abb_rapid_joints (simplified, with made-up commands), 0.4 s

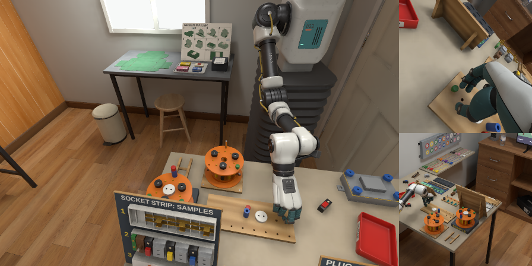R joints 35 -6 68 -3 -66 -5, 630 -165 57, -1 0 -100, 99 12 -1, 27, tips 15 26 124, 24 68 125, 6 68 125, -10 40 66, -21 39 60. Torso joints 387. Base. Camera 978 -398 685, -76 -6 -65, -5 100 -4
MoveAbsJ [34.8,-6.5,68.2,-2.7,-65.8,-4.9], v10, fine, tool0;
g_MoveTo 27.5;
Set_thumb [14.8,25.7,124.4];
Set_index [24.0,68.0,125.1];
Set_middle [6.4,68.4,125.0];
Set_ring [-10.0,40.2,66.0];
Set_little [-21.4,39.2,59.5];
Set_torso [387.0];
Set_base [0.0,0.0,0.0];

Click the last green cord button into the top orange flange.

MoveAbsJ [37.9,-7.4,60.9,-2.9,-61.5,-4.8], v80, fine, tool0;
g_MoveTo 27.2;
Set_thumb [14.9,25.5,124.4];
Set_middle [6.4,67.9,124.8];
Set_ring [-10.4,40.2,65.3];
Set_little [-20.6,39.3,58.8];
Set_base [0.0,0.1,0.0];
